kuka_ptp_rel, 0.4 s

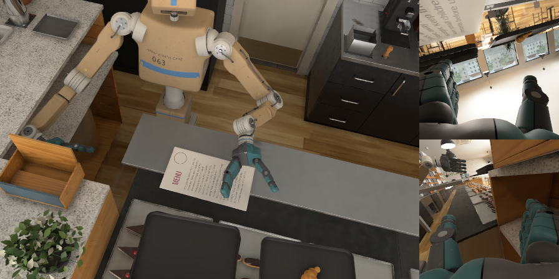R joints 38 34 31 117 -89 -2, 650 -280 1113, 34 94 -7, 91 -35 -21, 156, tips 0 -96 181, 43 93 184, 14 93 184, -14 93 184, -43 93 184. L joints 16 54 113 11 -55 -61, 671 486 1337, 95 26 -20, -20 94 27, 156, tips 0 97 180, 43 -93 183, 14 -93 183, -14 -93 183, -43 -93 183. Torso joints 702. Camera 1295 360 2516, -56 -5 -83, -22 97 9

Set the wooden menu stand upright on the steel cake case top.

R: PTP_REL {A1 -0.09, A2 0.02, A3 0.16, A4 0.03, A5 0.03, A6 0.06}
L: PTP_REL {A1 8.63, A2 -8.59, A3 -0.46, A4 0.03, A5 -19.06, A6 2.73}
